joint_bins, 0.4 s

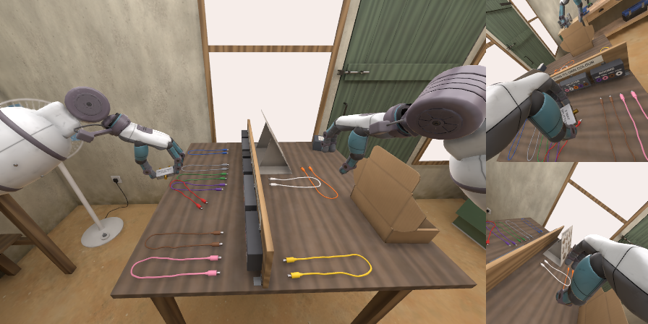R joints 77 59 -25 130 56 -87 40, 662 -267 1164, 25 5 -97, 95 16 25, 65, tips 21 15 153, 30 101 154, 6 100 155. L joints 94 60 -50 105 100 -74 -28, 700 256 1091, 6 -4 -100, -38 92 -6, 50, tips 21 -22 153, 30 -92 155, 6 -92 155. Torso joints 437. Base. Head 0 31. Camera 226 0 1414, 85 0 -52, 0 -100 0

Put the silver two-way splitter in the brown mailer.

128 128 128 128 128 128 128 140 128 128 128 128 128 128 128 128 128 136 133 128 150 91 138 206 74 128 128 128 128 128 128 128 128 128 128 128 128 128 128 128
